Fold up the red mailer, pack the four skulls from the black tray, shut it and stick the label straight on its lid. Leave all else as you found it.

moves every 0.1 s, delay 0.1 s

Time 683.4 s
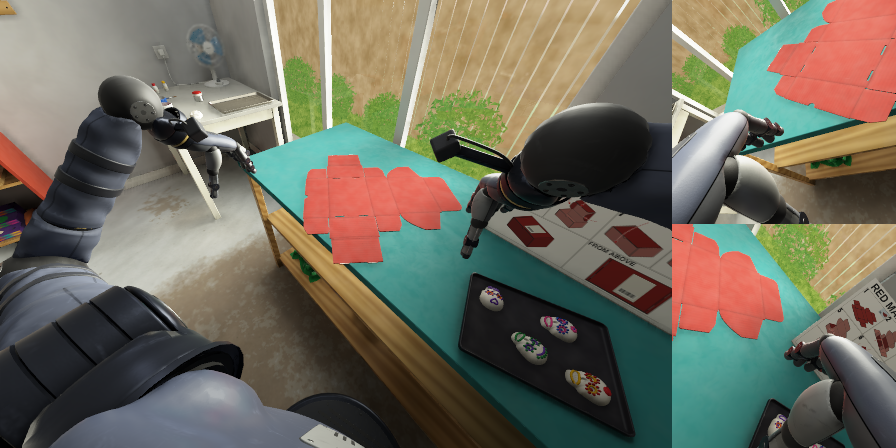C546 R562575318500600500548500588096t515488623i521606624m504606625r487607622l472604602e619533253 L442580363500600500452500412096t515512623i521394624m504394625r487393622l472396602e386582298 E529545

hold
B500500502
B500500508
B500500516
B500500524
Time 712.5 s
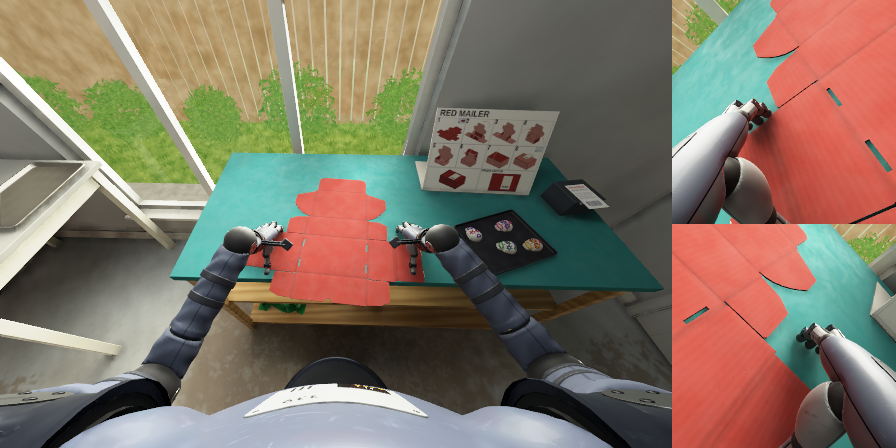C553 R560664343500600491494509599096t515464607i521630607m504631608r487630604l469625583e601623254 L452665343499600493493493401096t515536606i521370606m504370608r487370604l469375583e418630251 E500553

hold
Rm501499500 B499500500
Li500501501m499501501 B490500500
B475500501
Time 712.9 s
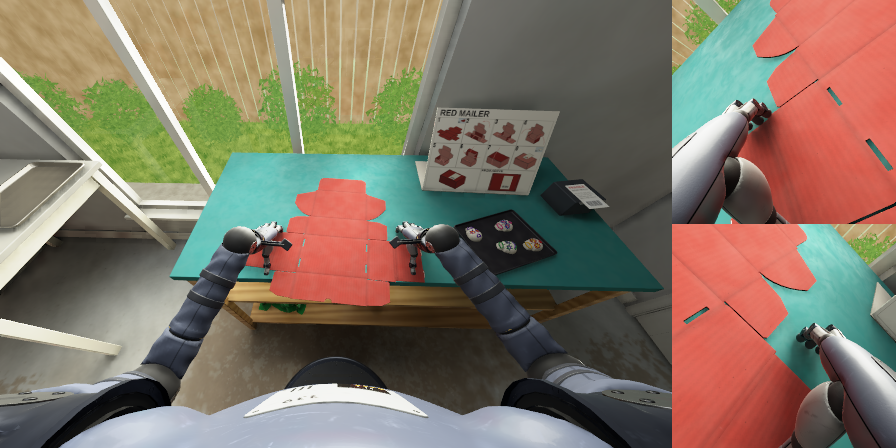C553 R560664343500600491494509599096t515464607i521630607m504632607r487630604l469625583e601623254 L452665343499600493492493401096t515536606i521370606m505369608r487370604l469375583e418630251 E500553

B463500501
Rm501494504 Lm499505502 B460500501
R499502496498500500500m501493504 B467500500
R500503501m500495503 L501502502 B482500500
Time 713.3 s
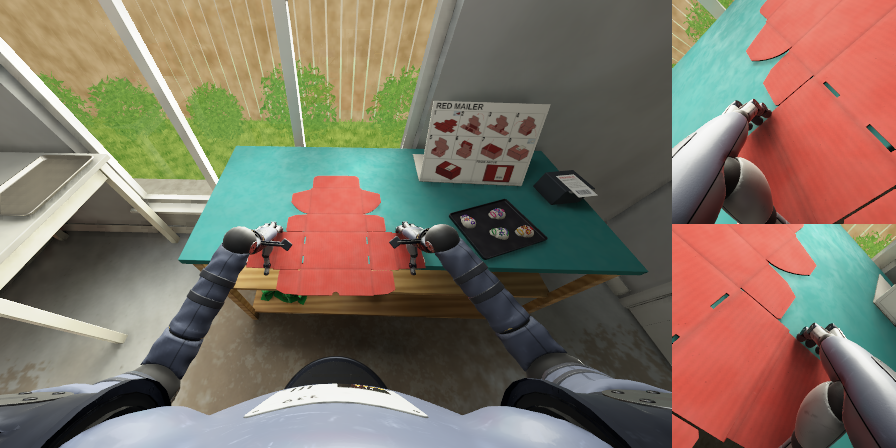C553 R560664343500600490494510599096t515464607i521630606m505632607r487630604l469625583e601623257 L452665344499600493493493401096t515536606i521370607m504370608r487370604l469375583e418630254 E500553

hold
hold
Lm501499501
L500502499499500500500i500499500
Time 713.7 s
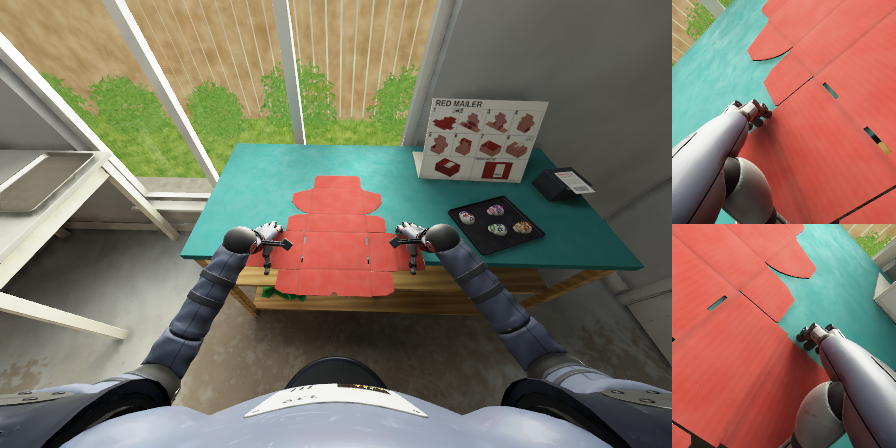C553 R559664343500600491493509599096t515464607i521630607m505627609r487630604l469625583e601623253 L452665343499600493493493401096t515536606i521371607m503372608r487370604l469375583e418630250 E500553

Rm499501501 Lm501498501
hold
hold
Rm499501501 Lm501499500
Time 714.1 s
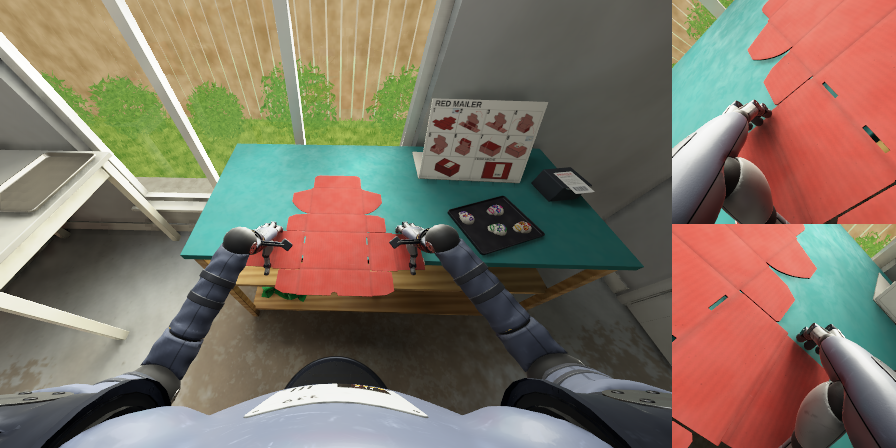C553 R559664343500600491493509599096t515464607i521630607m505629609r487630604l469625583e601623254 L452665343499600493493493400096t515536606i521370607m503371609r487370604l469375583e418630251 E500553

hold
R500501501500500500500 L500501501500500500500
Rm499501501 L497499502499501500500m501499500
L493496503497502500500m501499500
L492494504497502500500m501499500
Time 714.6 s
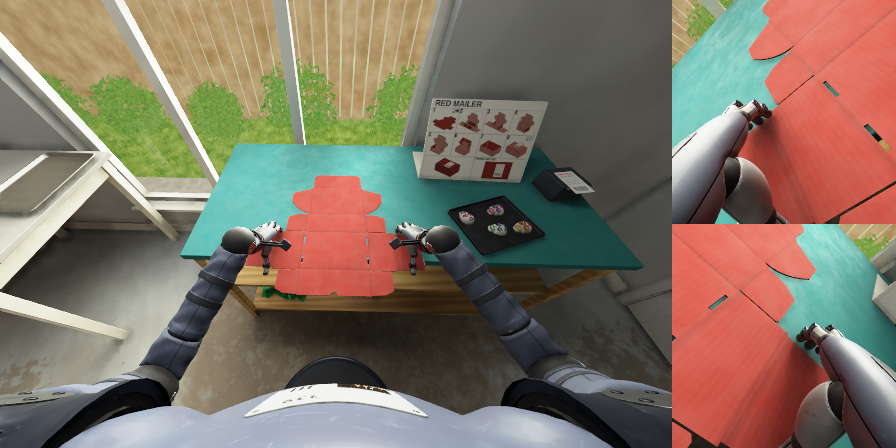C553 R559664343500600492493508599096t515464607i521630607m504630609r487630604l469625583e601623253 L451664343499600493492493401096t515536606i521370607m504370609r487370604l469375583e417630250 E500553

Rm499500500 L492494504497501500500m500500499
L495498506498501500500m499500500
L498502508
L500505505
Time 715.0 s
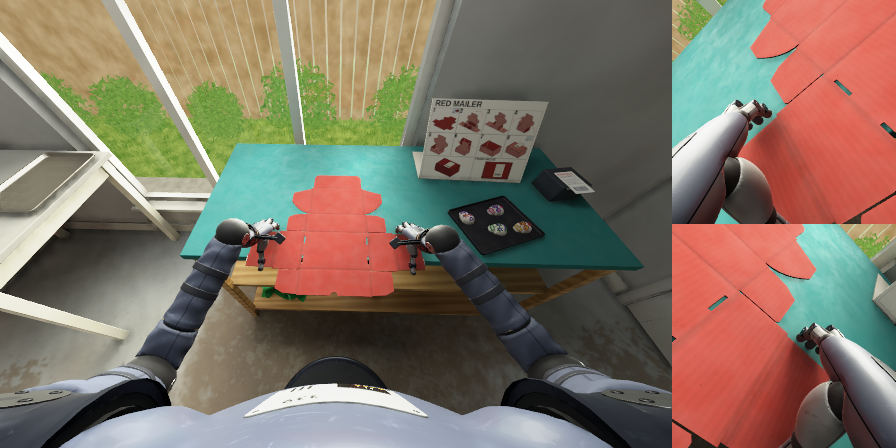C553 R559664343500600491493509599096t515464607i521630607m503631609r487630604l469625583e601623253 L448663345499599489490489401096t515536606i521370607m504369608r487370604l469375583e415629254 E500553

R499501499 L501506501
R499501497m500500499 L501504496500499500500
R498501497 L501502492m500501500
R498501498 L501502490500499500500
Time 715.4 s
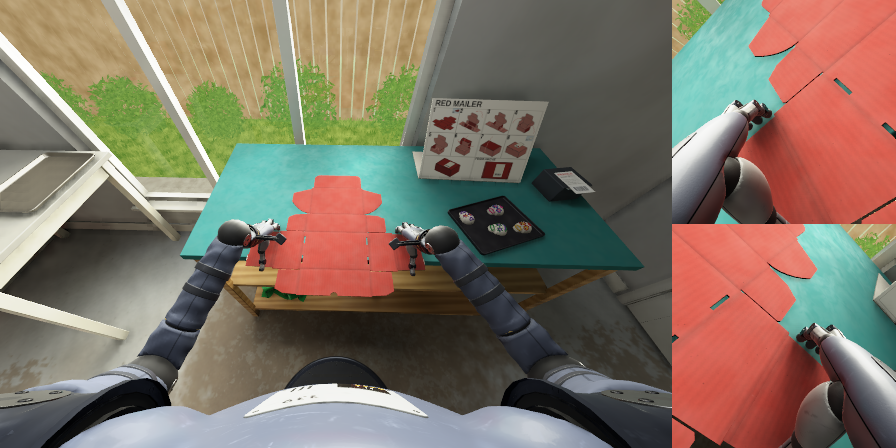C553 R559664342500600491493509599096t515464607i521630607m503632608r487630604l469625583e601623253 L449664345499599490491490401096t515536606i521370607m504368608r487370604l469375583e416629254 E500553

R498500498 L501501490500498500500
R499500498m501498501 L501501493i500501500
Lm501502501
Rm501499501
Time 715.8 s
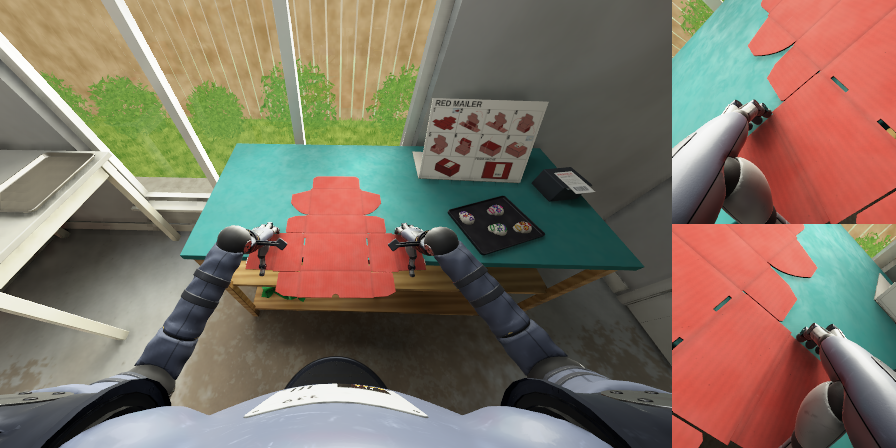C553 R558664341500600491493509599096t515464607i521630607m504631608r487630604l469625583e601623252 L449664342499600490493490401096t515536606i521370607m504368607r487370604l469375583e416630250 E500553

hold
L500500499t500499502i500502502m501504503r500501501l500501502
R500491501 L500490500t500497503i500503502m500503502r500503503l501503504
R499479501 L500477503t500496503r500506505l502504505
R493478493500498500500 L500471507498498499500t500495504i500503502m500501501r500506505l502504505
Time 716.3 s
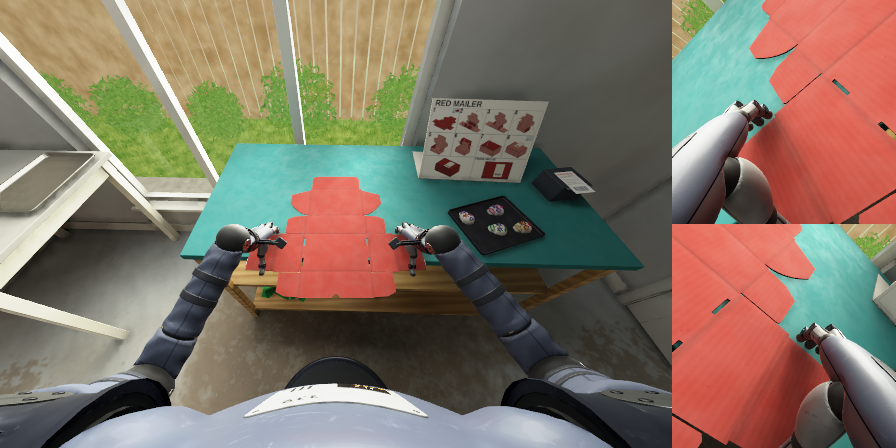C553 R558661341500600491493509599096t515464607i521630607m504630608r487630604l469625583e601623253 L449661342499599490492490401096t515534608i521372609m504372609r487371606l470377586e415629250 E500553

R485489480499496500500 L499473508495496496500t500501499i500499500m500500501r500501501l500501501
R481497472499495499500 L498480513491491491500t500496504i500508506m500508507r500504504l501505505
R479498469499494499500 L497488518487485486500t500494505i500501500m500501500r500502502l500501501
R478499468498494500500 L497493521484483483500t500489507i500506504m500503501l501502502
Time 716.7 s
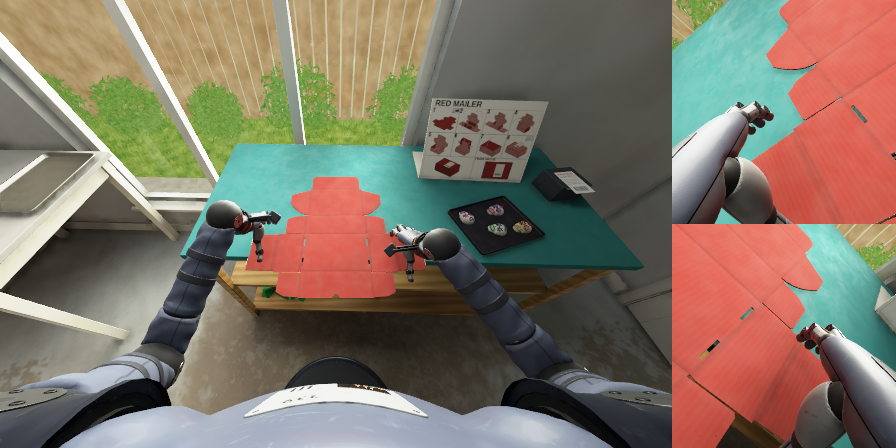C553 R552657332501600490487510599096t515464607i521630607m504630608r487630604l469625583e602623251 L449651346511597480502480402096t515531611i521376612m504375613r487376611l471381590e417628260 E500553

R478500469498494500500 L497494522483482482500t500500501i500503503m500504504r500505503l501503503
R478499469499494500500 L497494521483481482500t500496503i500509508m500510509r500512508l501510509
R478499468499494500500 L497494520484482483500t500495503i500510507m500511508r500512508l500511509
R478499468498494500500 L496495520484482483500t500492505i500512508m500513508r500512507l500511508
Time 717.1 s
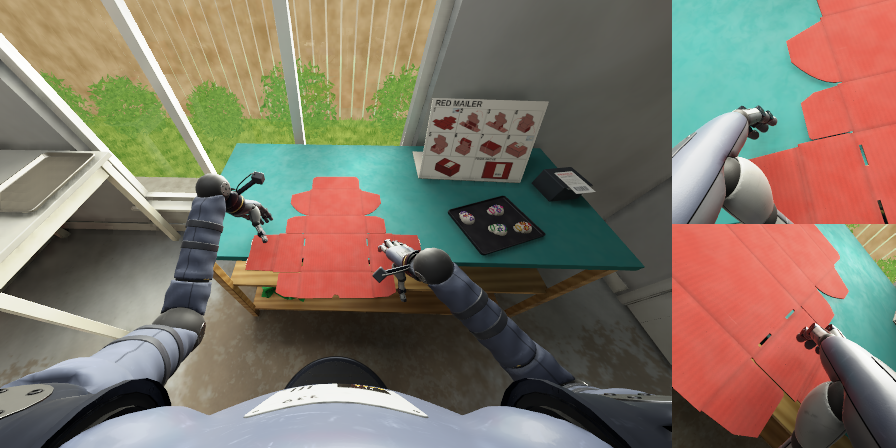C553 R542656318502599489478511597096t515464607i521630607m504630608r487630604l469625583e601624244 L449648355545582464519452414096t515525616i521382617m504381618r487384617l472387596e424624274 E500553

R478499469498494500500 L496495520484481483500t500493504i500512507m500513506r500506503l500505503
R478500469499494500500 L497496519484482483500t500495503i500511505m500512504r500505502l500504503
R479500469499495499500 L497496518484482483500t500494503i500508503m500506502r500506501l500503502e496482521
R484505476499496500500 L498495518484482483500t500489504i500508501m500506500r500506500l500507504e494482519
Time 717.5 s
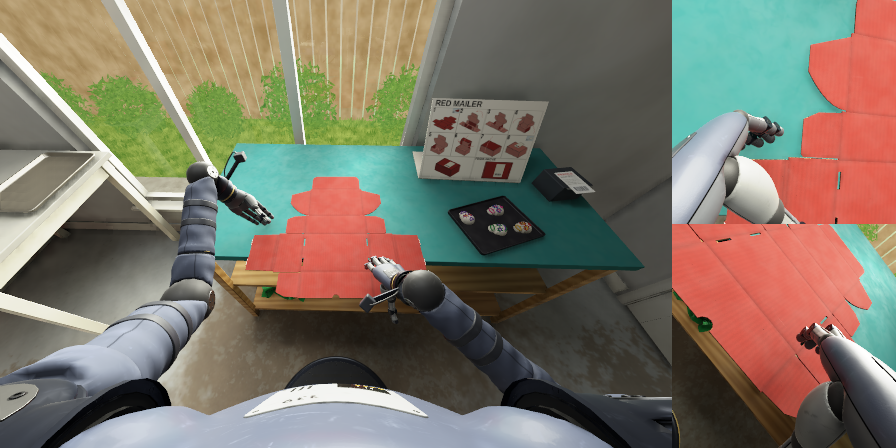C553 R532656303504599487470513594096t515464607i521630607m504630608r487630604l469625583e599626239 L449645363574556463523427436096t515517621i521396625m504397625r488394621l472396602e428617286 E500553

R491512487499497500500 L496496518484481483500t500489503i500506500m500507500r500506500l501507504e499482519
R496516495 L498496518484481483500t500489502m500510500r500505500
R499515499 L499496518484482483500t500492500i500504500m500506500r500507500l500504502
R500514500 L499497517484482483500t500490500i500505500m500505500r500505500l500503501
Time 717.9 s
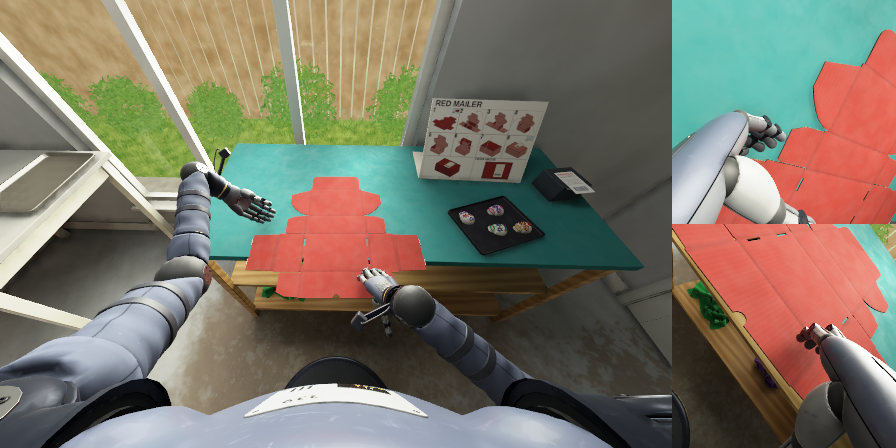C553 R529661298505599487467514593096t515464607i521630607m504630608r487630604l469625583e597627235 L448642372594525477515408463085t515504625i521403625m504405625r488401622l472403606e427609295 E500553

R500511500 L499497515485482484500t500496500i500506500m500505500r500505500l500504502
R500510500 L501504511488486488500t500495500i500505500m500505500r500505500
R500510500m500501500 L504513507493492492500t500496500i500502500m500501500r500506500l500504502
R500508500 L506520504497496497500t501482500i500508501m500503500
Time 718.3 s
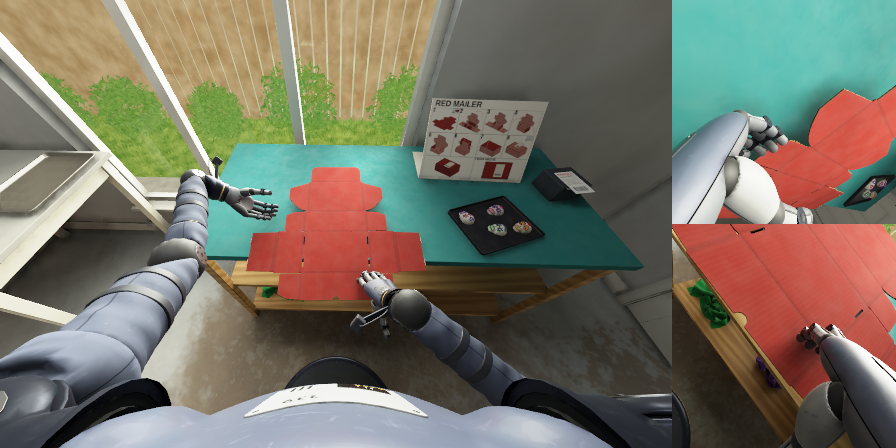C553 R529666299505599487467514593096t515464607i521630607m504630608r487630604l469625583e598627233 L449641379600500497500401485071t515497624i521410625m504411625r488408622l472407608e426601301 E500553

L506523502t500499500i500501500m500501500
R500500499 L504517500500500500500t500502500i500501500
Rm500499500
hold
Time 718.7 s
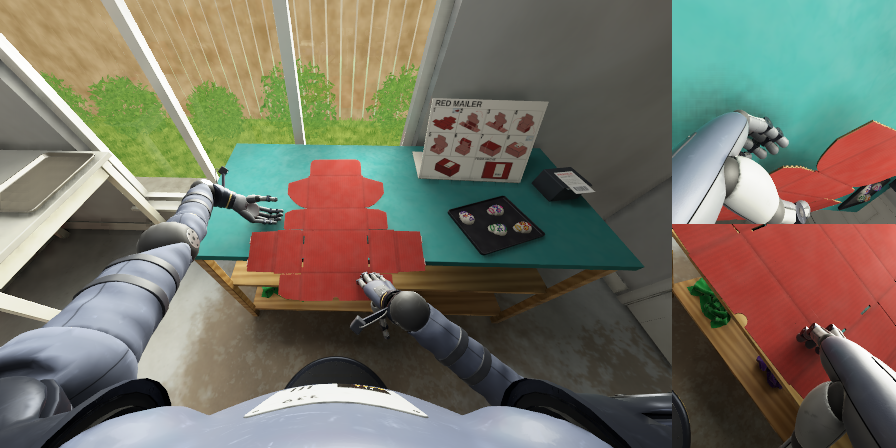C553 R528667298505599487467514593096t515464607i521630607m504632608r487630604l469625583e597627233 L451649380600498499498401486065t515493625i521412626m504413625r488411622l472411609e424594305 E500553

L501502500
Lm499498500
L509502500
Rm500498501 L520502500m499497500
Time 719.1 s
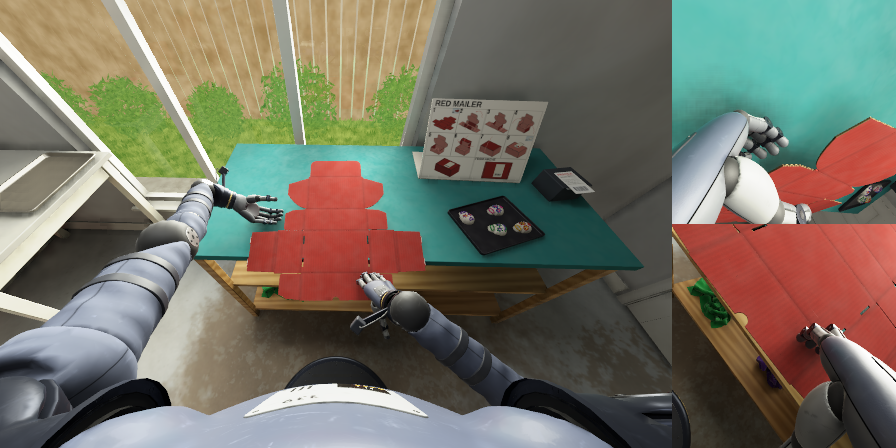C553 R529667299505599487467514593096t515464607i521630607m504631607r487630604l469625583e598627233 L451649380600499499499401486066t515494625i521412626m504414626r488411622l472411609e424593306 E500553

L527502498
L529502498m500496499
L521502498
Rm500499502 L509502499
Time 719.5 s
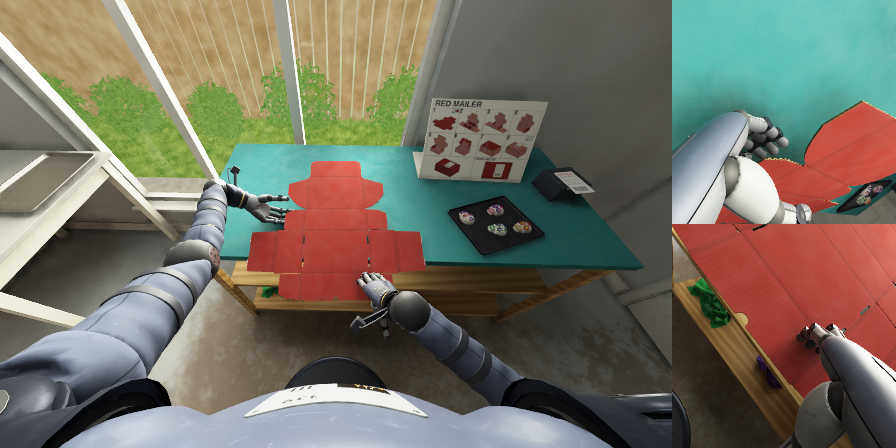C553 R528667299505599487467514593096t515464607i521630607m504631607r487630604l469625583e597627233 L462649380600499499499401486066t515494625i521412626m504413625r488411622l472411609e432603301 E500553

L503502499
R500501501
Lm500497500
hold
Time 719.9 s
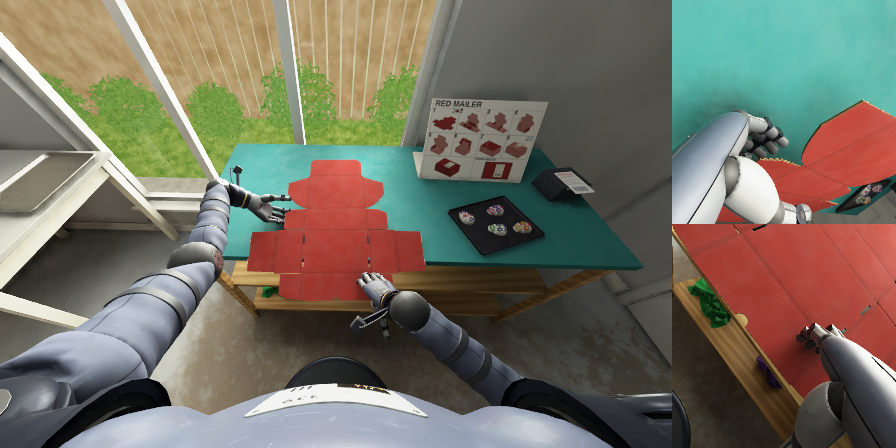C553 R529667299505599487467514593096t515464607i521630607m504630609r487630604l469625583e598627233 L463649380600499499499401486067t515494625i521412626m504413625r488411622l472411609e434604301 E500553

Rm501499500
R500499506 Lm500497500
R500498512
R500497515
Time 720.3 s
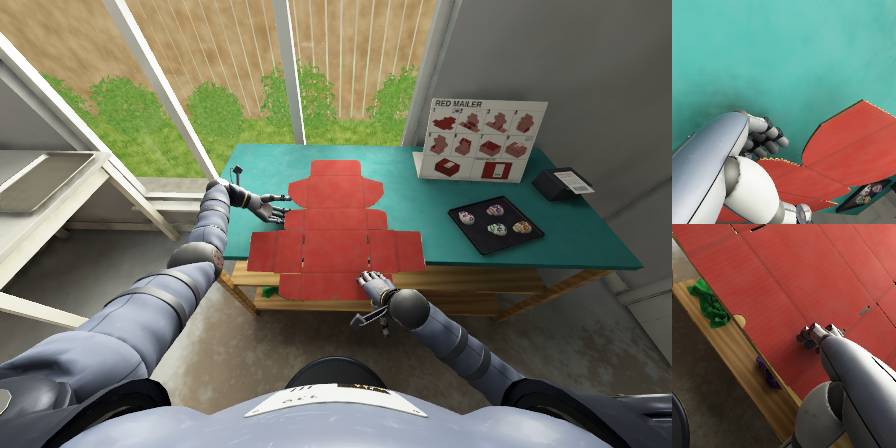C553 R529667300505599487467514593096t515464607i521630607m505629609r487630604l469625583e597627234 L463649380600499499499401486067t515494625i521412626m504412625r488411622l472411609e434604301 E500553

R500497516
R500497516m499501499
R501497516m499502499
R501497516 Lm500498499
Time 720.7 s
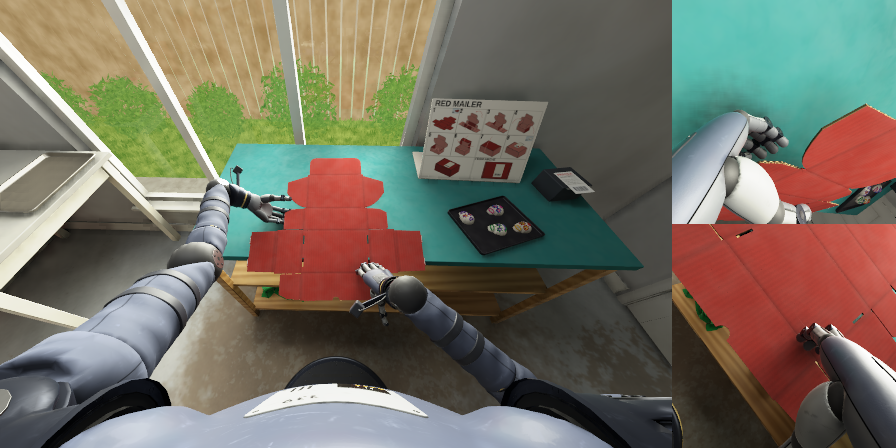C553 R529665307505599487467514593096t515464607i521630607m505627609r487630604l469625583e596628239 L463649380600499499499401486067t515494625i521412626m504412625r488411622l472411609e434604301 E500553

R500496516m499504498
R500497517m499505498
R500498517m499506498
R501498517m498508498
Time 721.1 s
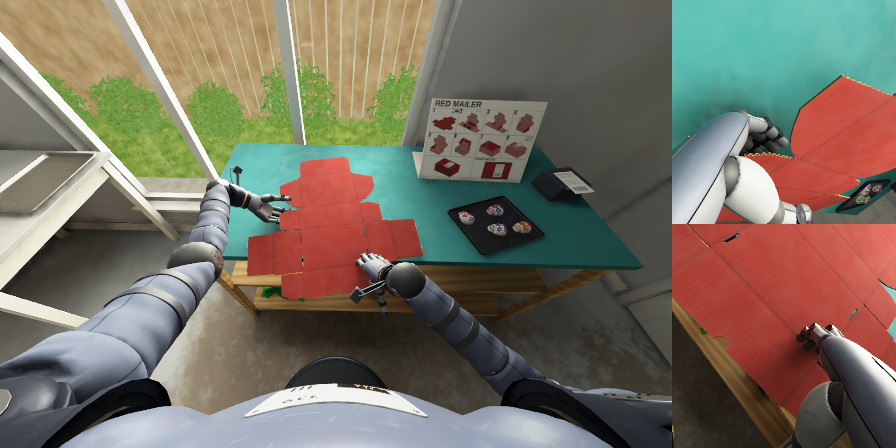C553 R529663314505599487467513593096t515464607i521630607m505627609r487630604l469625583e594628245 L463649380600499499499401486067t515494625i521412626m504412625r488411622l472411609e434604301 E500553

R501498516m498507498
R501499517m498509497
R500499516m499506498
R500496514m500503499 L501503499m500497500
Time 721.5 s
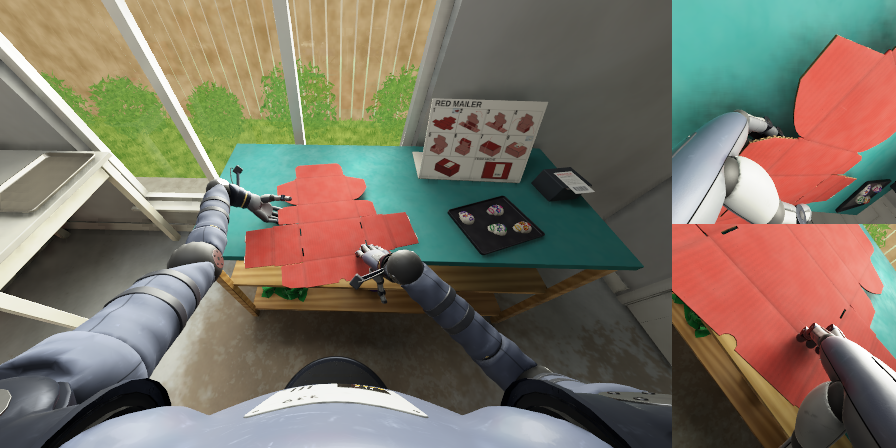C553 R529662320505599487467514593096t515464607i521630607m503633607r487630604l469625583e592628249 L463649380600499499499401486067t515494625i521411625m504413625r488411622l473411609e433604301 E500553

R500492513t500501500i500499501m501499501r500499501l500499501
R498486510500497500500m501496502 Li500502500
R495481508502492500500t500502502i500498502m501493504r500498502l501499502e504494516 Lm500497500
R491485511504484501500i500499501m501496502r500496504l501497504
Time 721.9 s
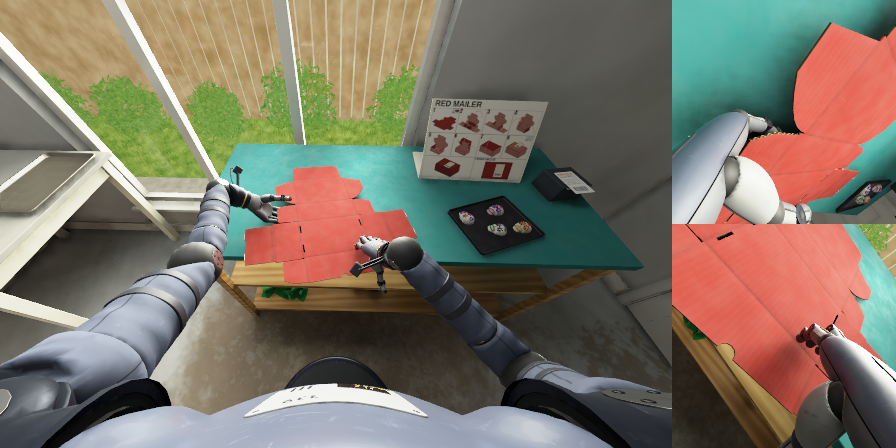C553 R528657325505599487463514592096t515465607i521629608m504632608r487630605l469624584e591628255 L463649380600499499499401486067t515494625i521412625m504413625r488411622l473411609e434604301 E500553

R487493516506476501500t500509506i500495503m500495502r500495505l502496505
R485497519507472501500t500502503i500495505m500494505l501497503
R483497519507471501500t500505504i500493506m500492506r500495504l501496504
R484497519508471501500t500506505m500495504
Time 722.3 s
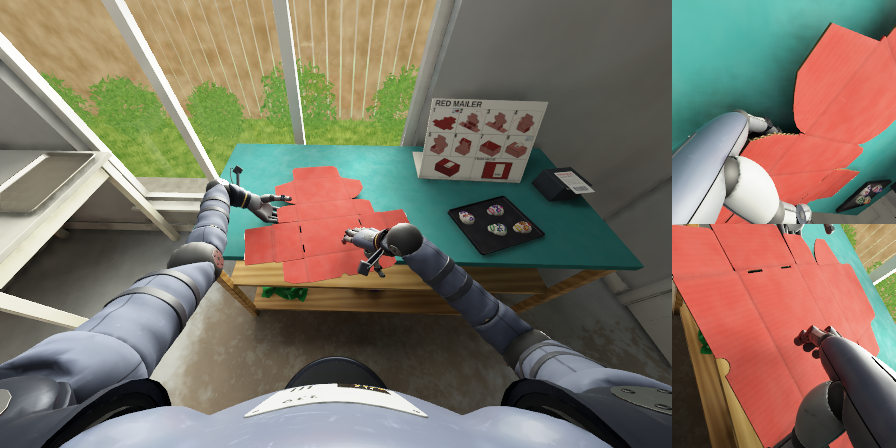C553 R522654332507600499432505573096t515470612i521625612m504625613r487625610l471620589e594624264 L463649380600499499499401486067t515494625i521412625m504412625r488411622l473411609e434604301 E500553

R484498519508471501500t500508505i500495503m500497501r500495504l501496504 Li500502500m500497500
R485498519507472501500t500500501i500494504m500495503r500495504l500498502
R486499518507473501500t500503502i500492505m500493505r500493505l500495504
R488502514506479501500t500506504i500489508m500490508r500488507l500490508
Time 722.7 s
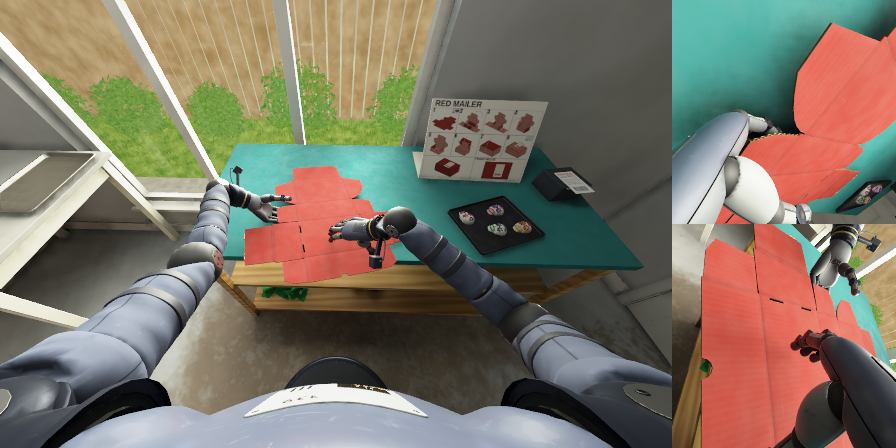C553 R515652341504599513407499537096t515475616i521618617m504619616r487619615l472616593e594618275 L463649380600499499499401486067t515494625i521413625m504412626r488411622l473411609e434604301 E500553

R491505509504486501500t500509505i500489507m500489507r500492505
R494508505502492501500t500509505i500488506m500488506r500487504l501490508
R496511502500496501500t500506503m500487502r500493502
R498512501t500506503i500489501m500489501r500489501l500492505
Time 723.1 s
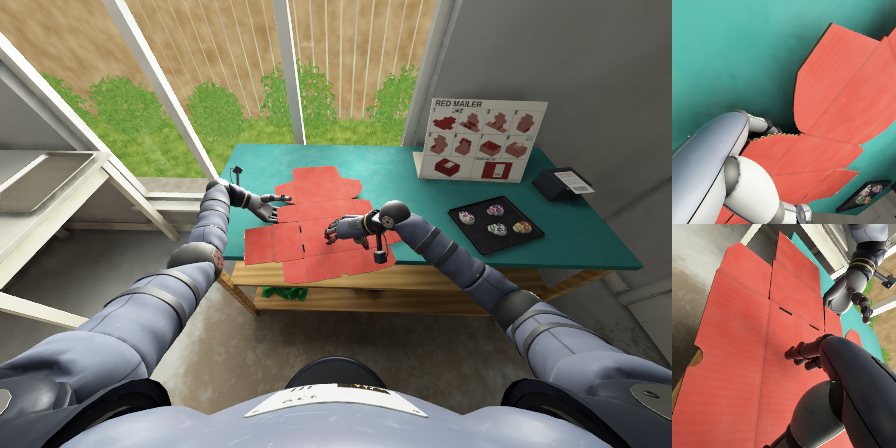C553 R511655345500598519402496518096t515484621i521604625m504606625r488606621l472605602e592616280 L463649380600499499499401486067t515494625i521413625m504412626r488411622l473411609e434604301 E500553

R499512501500500500500t500512503i500497500m500495500r500494500l500493504 Lm500497499
R499513501t500511502i500497499m500496500
R499514500t500504501i500499500r500497500
R500515500t500517503i500487501m500493500
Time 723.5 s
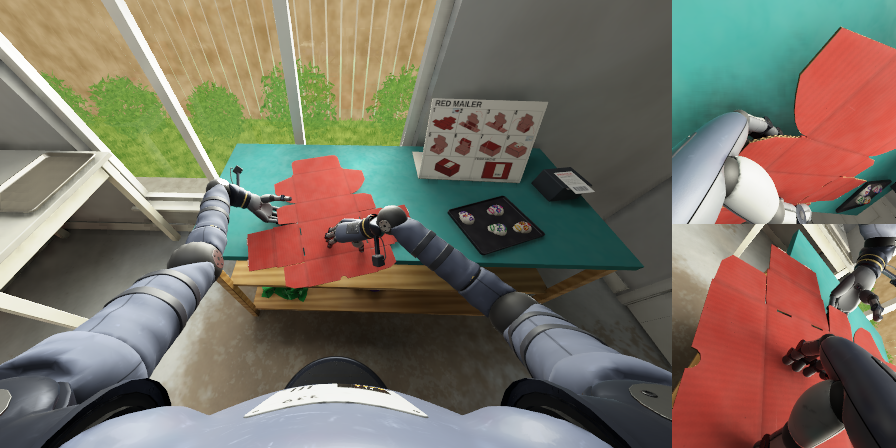C553 R510660345499598519402496518086t515496625i521598625m504597625r488598621l472597606e591617279 L463649380600499499499401486067t515494625i521413625m504413625r488411622l473411609e434604301 E500553

R501516500t501530502i500481501m500490500
R502517500
Rt502531501 Ll500498499
R503517500t504524501i500486501m500499501 Li500502500
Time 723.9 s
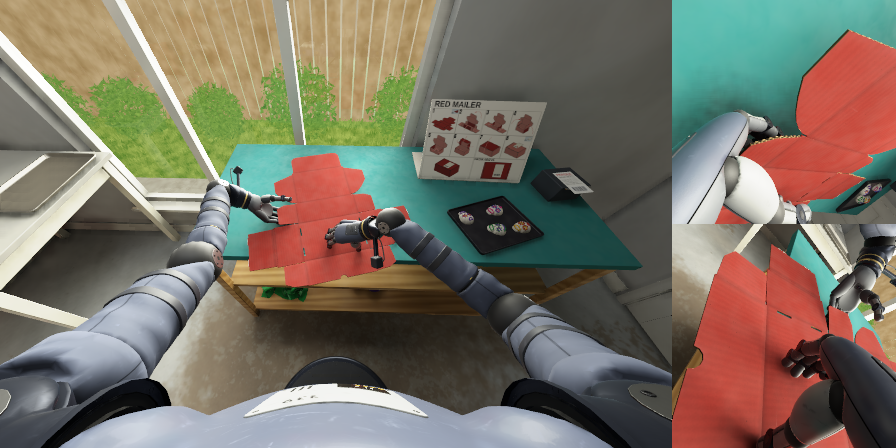C553 R510661346498598520402495518074t511502626i521594625m504588625r488596622l472597606e590618280 L463649381600499499499401485068t515494625i521412625m505411625r488411622l473411609e434604302 E500553

Rt504514501i500490501m500502501 Lm498499500
Rt504506501i500494501m500504501 Ll499496499
Rt504502500i500496501m500505500
Rt504499500i500497501m500506500 L500503501499499499500
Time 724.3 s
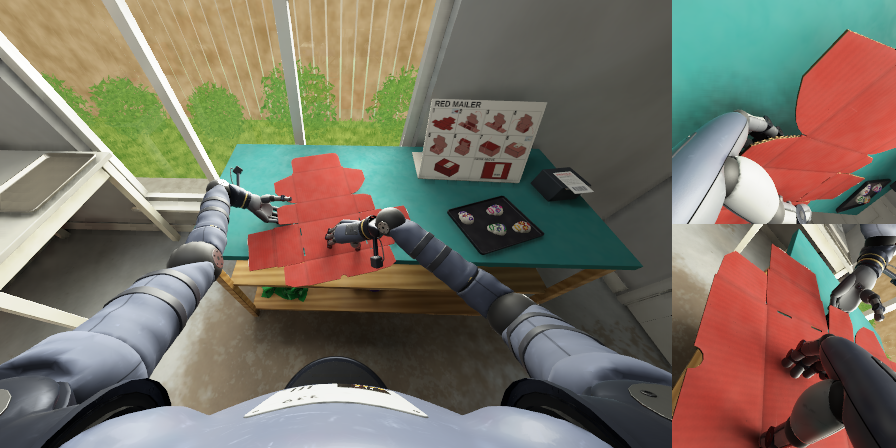C553 R510661346499598520402495518072t511504626i520593625m504588625r488596622l472597606e590618280 L463649380600499499499401485068t515494625i521411625m504411625r488411622l473410609e433604302 E500553

Rt504497499i501499500 L494503503498496499500i500503500l499500500
L488503504498492499500m498500499l500501501
Rt504502500i501498500 L484502506499490500500
R504516500t504501501 L484502506500490500500m500500499
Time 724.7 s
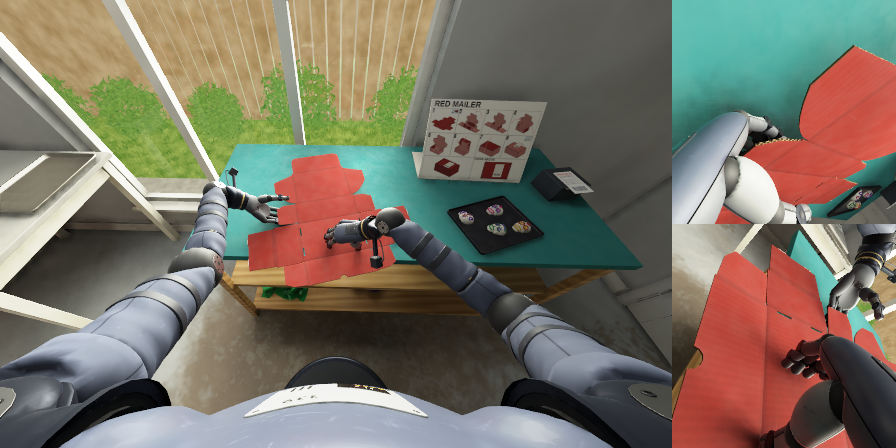C553 R510661346498598520402495518076t511502625i520593625m504594625r488596622l472597606e590618280 L460649382600499507500401486067t515494625i521412625m503412626r488411622l472410609e433607300 E500553

R504512500t504500501i501499501 L484502507500490500500i499502501
R504506500t504498500i501500500 L486502507499491500500
R503496500t504496500m500501500 L491502504499494500500
R502487503499499500500t504497500i500498500 L496502501500498500500i500501500m501498500
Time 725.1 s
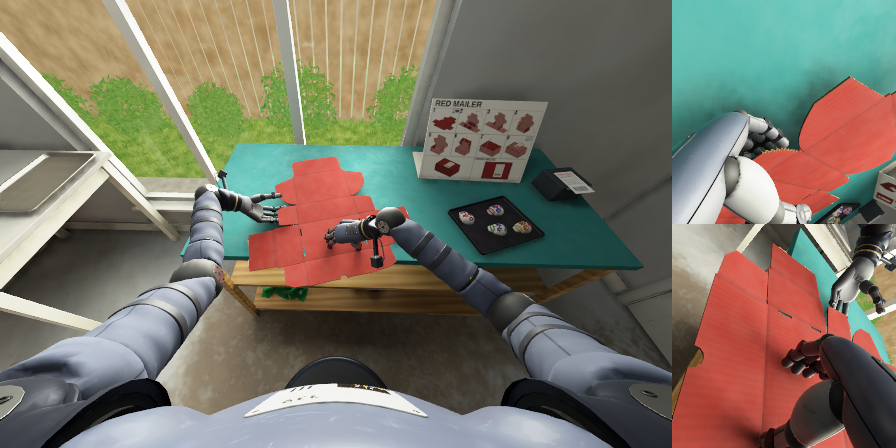C553 R510660345500598519402496518075t512503626i521594625m504594625r488596622l472597606e590617279 L454648384598499521502401487066t515494625i521414626m503413625r488411622l472409609e433611295 E500553

R498484513500495500500t502500500 Li500499500
R495488523500491500500t501498499i500502500m500502500 Lm502497500
R494493528500489500500t500497499
R496496518 Li500499499m501498499
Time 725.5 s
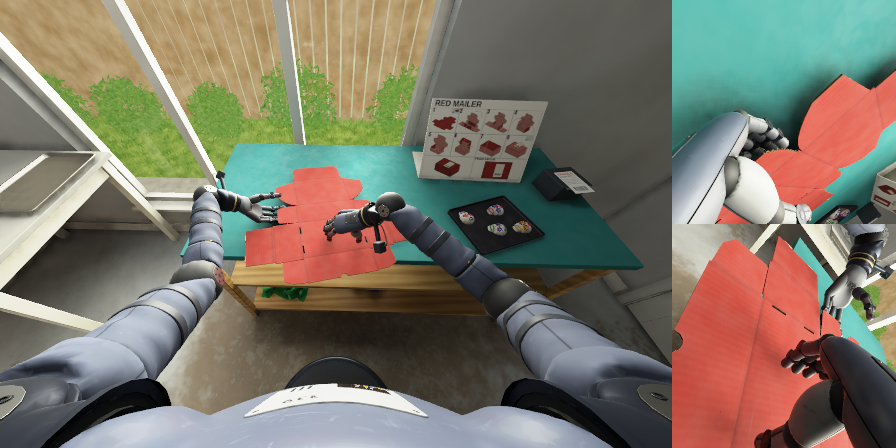C553 R509655352498598518400497508079t515500625i521594626m504595625r488596622l472597606e588614285 L453649384598499522502401487066t515494625i521413626m504413625r488411622l472409609e433612294 E500553

R499499505500498500500
hold
hold
L500501501500500500500m500497500
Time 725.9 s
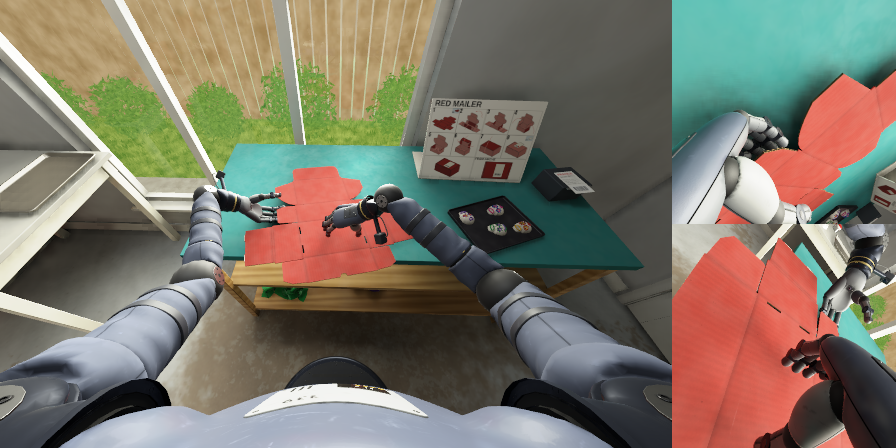C553 R509654355497598518400496504082t515498625i521595625m504596625r488596622l472597606e585612289 L453649384598499522502401486067t515494625i521412625m505413625r488411622l472409609e433612294 E500553

hold
L500501500
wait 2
R498501507499497500500 L499502499
R495503513499494499500 L499504498501500499500m500498500
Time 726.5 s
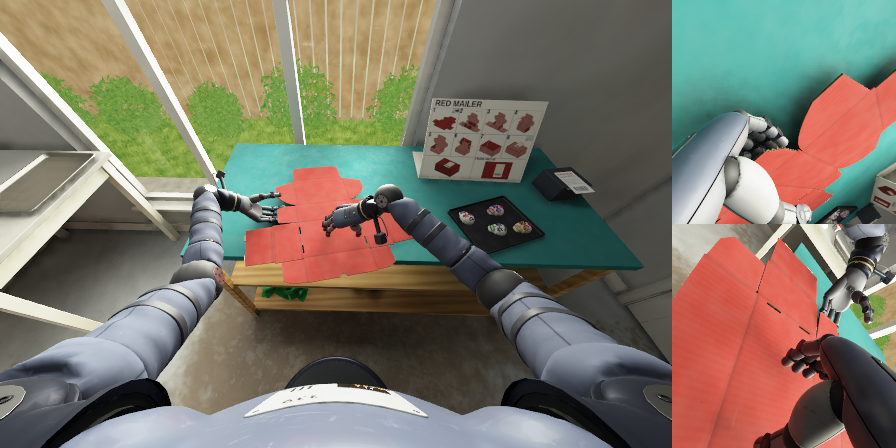C553 R509654355497598518400496504082t515498625i521595625m504596625r488596622l472597606e585612289 L453648384598499522502401487067t515494625i521412625m504412625r488411622l472409609e433612294 E500553

R495504516499494499500
R496506514499495500500
R498510509500497500500
R500514503
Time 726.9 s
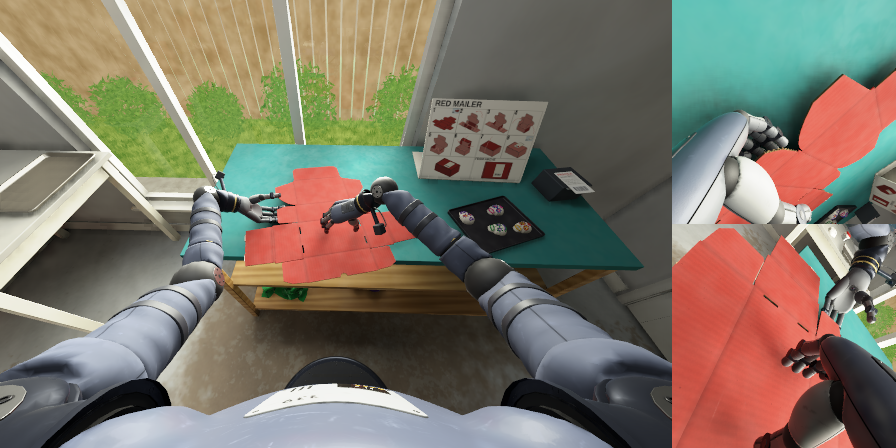C553 R507656361496599516400497496082t515498625i521595625m504596625r488596622l472597606e579609294 L453649384597499522502401486067t515494625i521412625m505413626r488411622l472409609e433612294 E500553

R500515500 Lm499496499
R500515500500500500500
R500511500
hold
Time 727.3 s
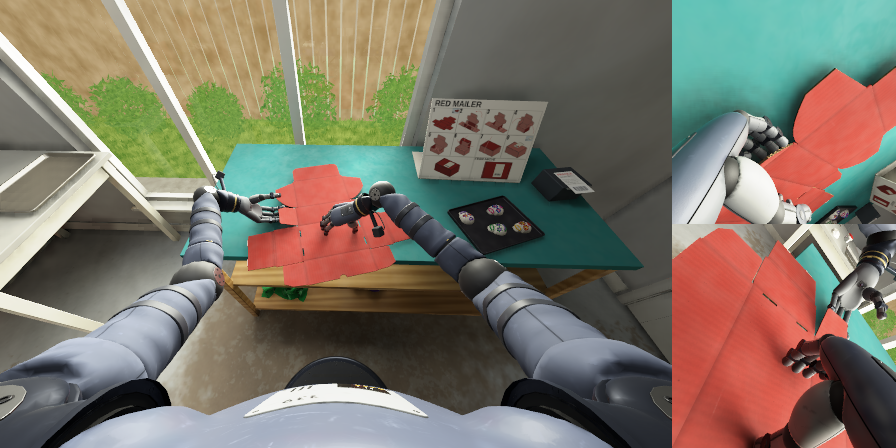C553 R506661362496598517400497495084t515497624i521596625m504596625r488596622l472597606e577610294 L453649384598499522502401485067t515494625i521412625m505411626r488411622l472409609e433612294 E500553

Rt501502500
Lm499499499
hold
Rt502503500
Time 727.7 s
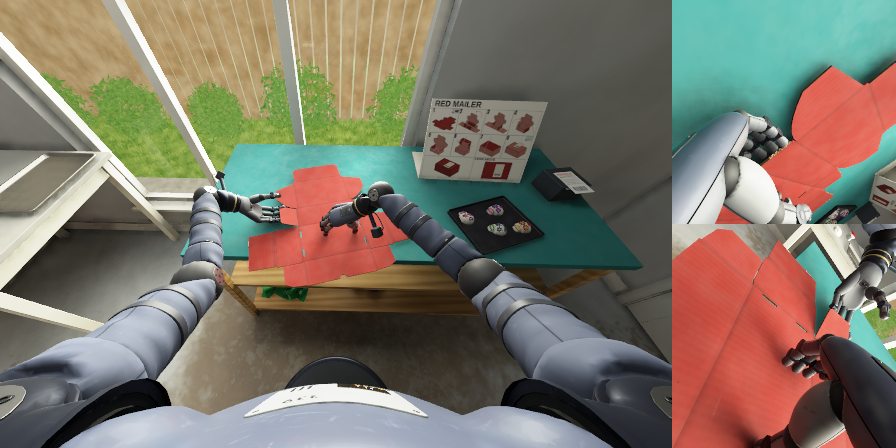C553 R506661362497598517400498495084t514496624i521596625m504596625r488596622l472597606e577610294 L453649384598499522502401485068t515494625i521412625m504411625r488411622l472409609e433612294 E500553

R502507500t502503501 L500504499499501499500
R503507495499502501500 L503503498499503499500m498499499
R504506490499504501500t502504501 L505503497499504499500
R504506487499505501500 L507503496499505499500
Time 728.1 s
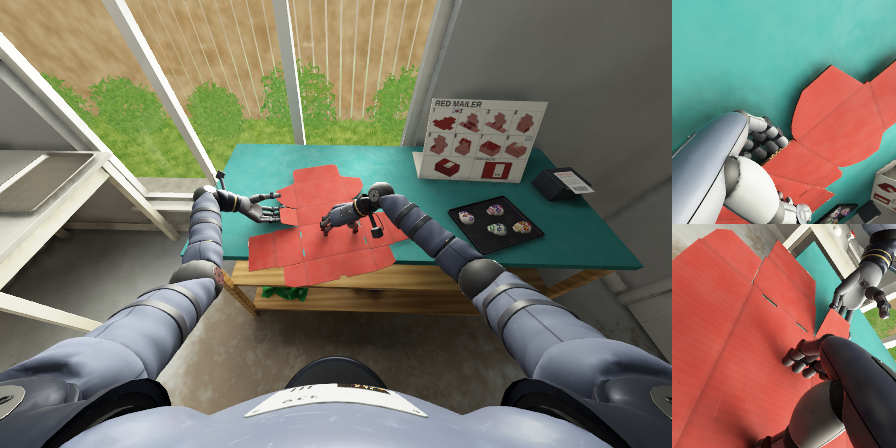C553 R507661361497598517400498496084t512497624i520596625m504596625r488596622l472597606e578610294 L453648384598498520501401485067t515494625i521412625m504412625r488411622l472409609e433611294 E500553

R504505486499505501500t506503501 L509502496499505499500
R504505486499505501500t507503501 L510502496499505499500
R503505487499505501500t508503501 L510502497499505499500
R503505487499506501500t509503501 L510503497499505498500
